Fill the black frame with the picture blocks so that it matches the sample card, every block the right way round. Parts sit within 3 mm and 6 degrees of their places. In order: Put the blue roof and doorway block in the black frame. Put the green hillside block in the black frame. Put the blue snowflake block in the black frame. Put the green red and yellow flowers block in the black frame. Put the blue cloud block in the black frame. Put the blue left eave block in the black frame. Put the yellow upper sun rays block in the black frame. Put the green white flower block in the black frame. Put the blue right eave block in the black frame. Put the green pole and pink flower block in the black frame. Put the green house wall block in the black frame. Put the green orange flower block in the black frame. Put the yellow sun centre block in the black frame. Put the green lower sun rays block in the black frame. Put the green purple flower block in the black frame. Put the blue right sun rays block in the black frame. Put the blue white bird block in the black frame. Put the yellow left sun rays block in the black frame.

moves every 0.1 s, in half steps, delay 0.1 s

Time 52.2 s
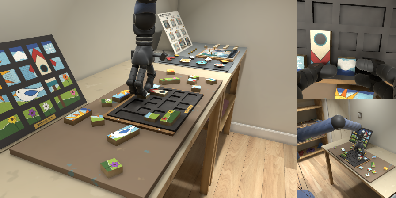C522 R501585478502600497458498409034t500471658i515527660m485527660e599454474

R497486534500486502500
R491492565500474502500
R487494591502464502500
R482496608502456502500
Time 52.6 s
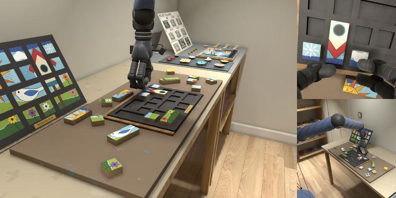C522 R498583491501600497475498403037t500469658i515529660m485529660e596451472

R483500616504454504500
R485504614504456504500
R488508603504458502500
R490512577504468502500
